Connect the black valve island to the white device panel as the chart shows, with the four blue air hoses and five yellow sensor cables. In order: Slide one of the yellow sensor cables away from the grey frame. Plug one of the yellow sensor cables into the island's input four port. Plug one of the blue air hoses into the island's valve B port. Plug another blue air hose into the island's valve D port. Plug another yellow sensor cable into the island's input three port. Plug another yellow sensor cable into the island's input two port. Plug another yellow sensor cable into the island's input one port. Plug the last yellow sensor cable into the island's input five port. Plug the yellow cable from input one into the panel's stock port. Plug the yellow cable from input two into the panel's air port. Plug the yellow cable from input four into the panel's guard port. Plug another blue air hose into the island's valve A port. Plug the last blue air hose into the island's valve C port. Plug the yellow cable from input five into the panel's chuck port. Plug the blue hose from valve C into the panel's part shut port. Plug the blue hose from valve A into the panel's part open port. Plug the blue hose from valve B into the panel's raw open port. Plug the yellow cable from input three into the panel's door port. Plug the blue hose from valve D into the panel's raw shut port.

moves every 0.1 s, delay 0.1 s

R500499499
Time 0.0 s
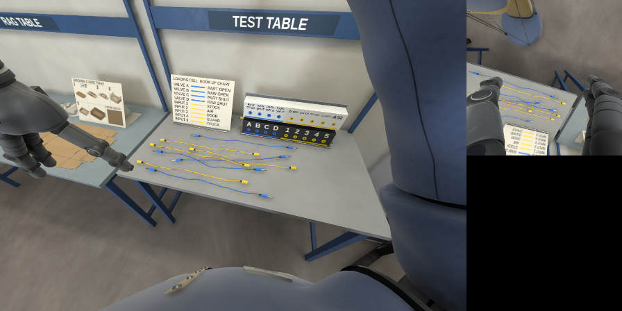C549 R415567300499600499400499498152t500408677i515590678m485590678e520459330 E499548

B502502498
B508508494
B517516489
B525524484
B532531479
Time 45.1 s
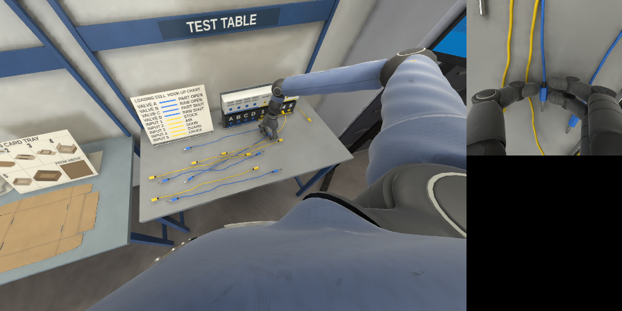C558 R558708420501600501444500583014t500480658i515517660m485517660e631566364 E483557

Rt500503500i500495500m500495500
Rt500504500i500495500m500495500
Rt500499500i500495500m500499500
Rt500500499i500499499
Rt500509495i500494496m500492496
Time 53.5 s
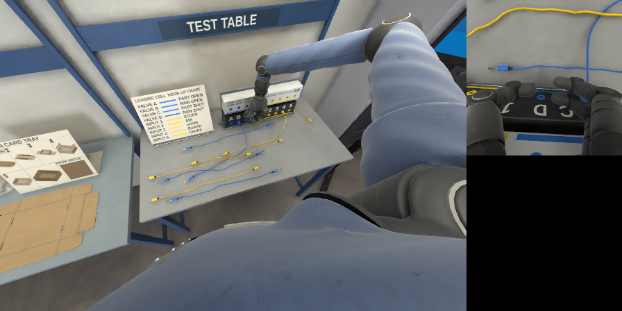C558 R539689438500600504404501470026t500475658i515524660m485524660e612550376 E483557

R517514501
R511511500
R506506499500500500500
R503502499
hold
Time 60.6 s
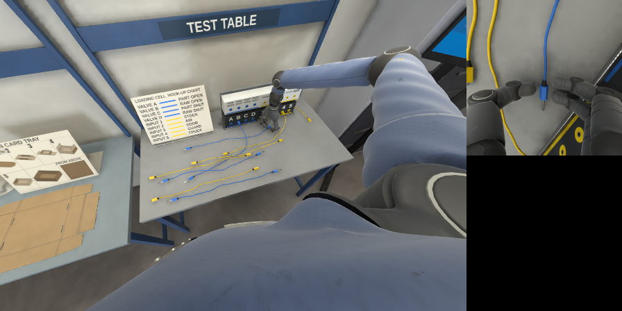C558 R561709438500600500436500577026t500475659i515524660m485524660e624567369 E483557

R500498499
hold
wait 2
Rt500505500i500495500m500495500
R499498499500499499500
R499498499501499499500i500495500m500494500
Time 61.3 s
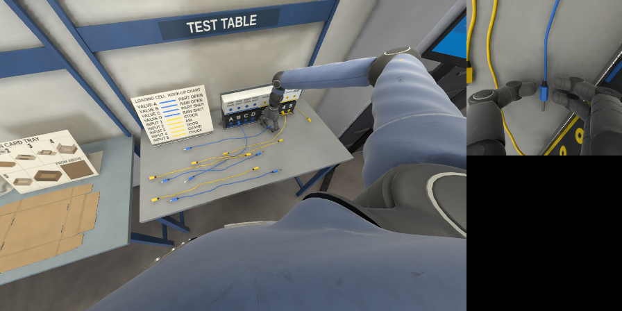C558 R561709438500600500436500577022t500477659i515522660m485522661e624567369 E483557

Rt500503500i500495500m500494500
R500499499t500503500i500495500m500494500
Rt500503500i500495500m500494500
Rt500504500i500495500m500494500
Rt500504500i500495500m500494500
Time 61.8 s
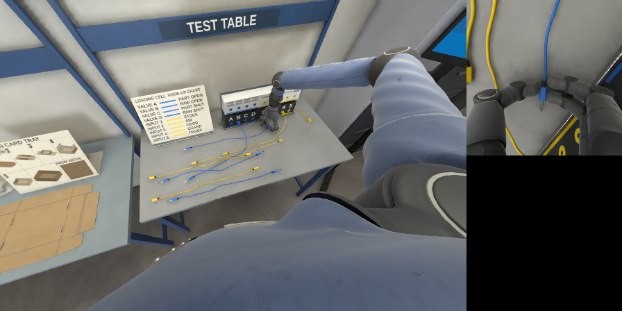C558 R561709438501600501436500577010t500482659i515515660m485514661e624567369 E483557

Rt500499499i500495500m500500499
Ri500495500
Rt500504497i500498498m500495497
hold
Rt500506498
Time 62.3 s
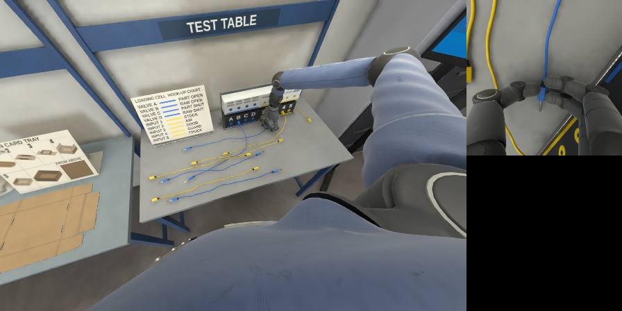C558 R561709438501600501436500577006t500482659i515509660m485512660e624567369 E483557

R500498499i500498499
Rm500494498
Rt500506497
R500499498i500496498m500493497
Rt500507497
R500496498t500507496
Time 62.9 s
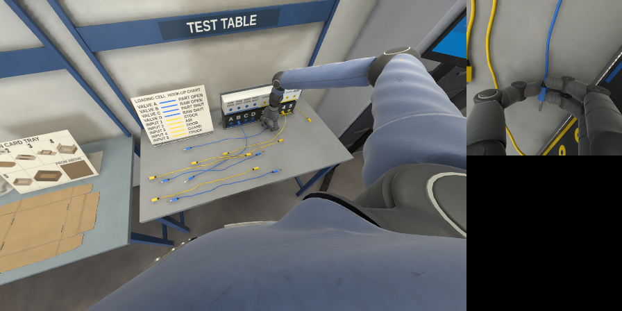C558 R561709438501600501436500577005t500483659i515510660m485512661e624567369 E483557

R500491498t500508496i500496497m500492496
R500482496500497499500i500495497
R500473493500492499500t500509495i500494497m500491496
R499466492500485500500e508482498
R496462493500478500500t500510494m500490495e505478500
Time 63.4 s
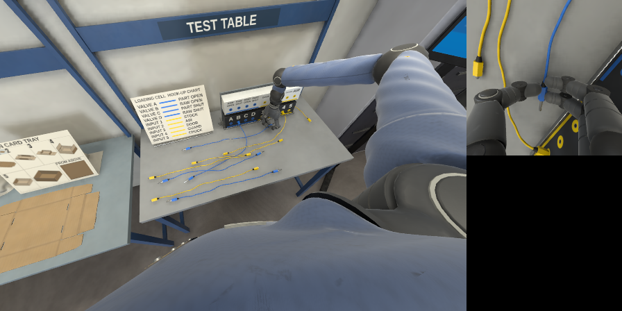C558 R562702436502600501432500573004t500484659i515510660m485511661e626563367 E483557

R491463492499472499500i500493496e500478501
R484467489499468499500t500511494m500490495
R478479484499467499500i500492496
R474492479499467499500t500512493i500492495m500489494
R471503481500468499500e486498509
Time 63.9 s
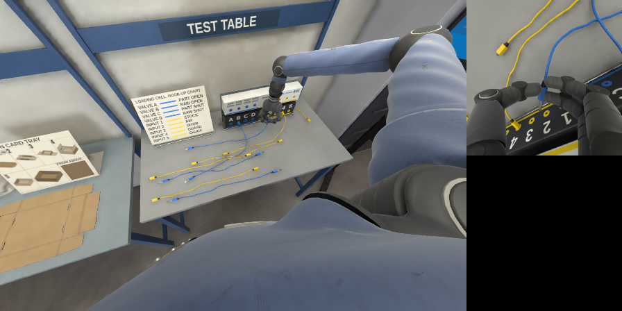C558 R557687432501600502406501534004t500484659i515510660m485511661e628553367 E483557

R470514485500469499500e478502514
R474519495499473499500t500513492i500490494m500488493
R480521508500478500500
R487521513500485500500t500514491m500487493
R493516513500493500500
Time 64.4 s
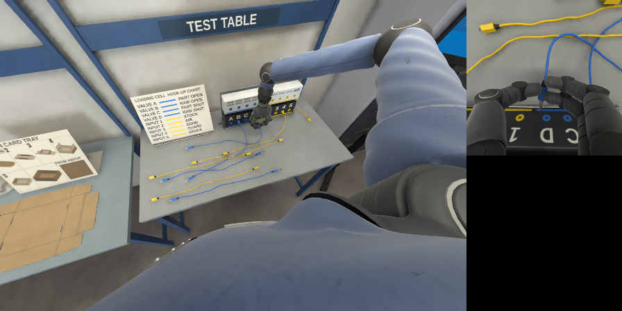C558 R542693428502600502403503474004t500484659i515510660m485511661e618553373 E483557

R496509509
R498503504501500501500t500516490i500489493m500485492
hold
hold
R499499499t500517489i500487492m500484491
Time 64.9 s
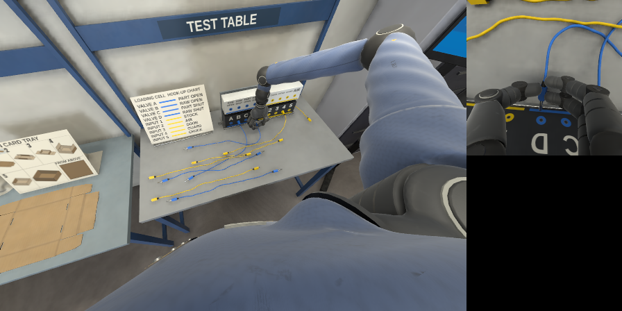C558 R540699432501600502405502468004t500484659i515510660m485511661e613556375 E483557

hold
hold
R498498502501499500500t500519488i500486492m500483490
R497497506501497500500
R496497507501497500500
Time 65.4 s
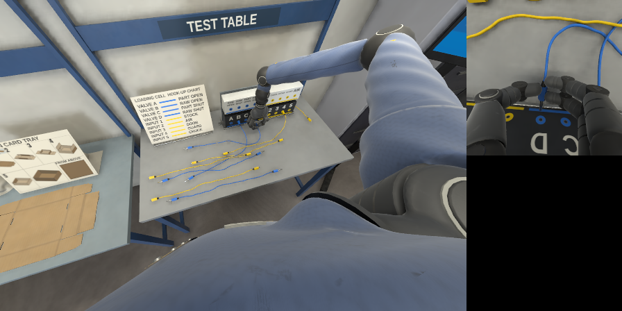C558 R539699433501600503405502467004t500484659i515509660m485511661e613556376 E483557

R496498506501498500500t500520486i500485490m500481489
R497498505
R498498505e493498503
R498498504t500521485i500484489m500480488e493498503
R497498504e493501503
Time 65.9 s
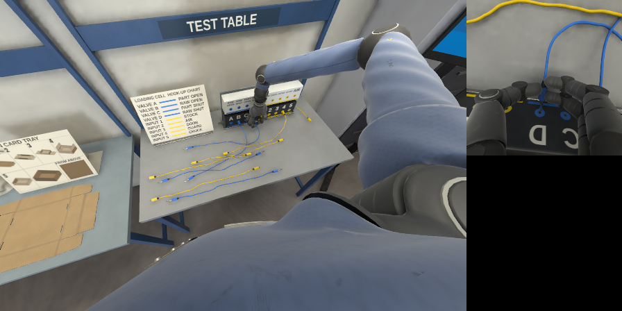C558 R538699437501600504407502464003t500484660i515509661m485512661e610555377 E483557

R498498503e494504503
R498498503t500523484i500483489m500479487
hold
R499498500500499500500
Rt500524483i500482488m500478487
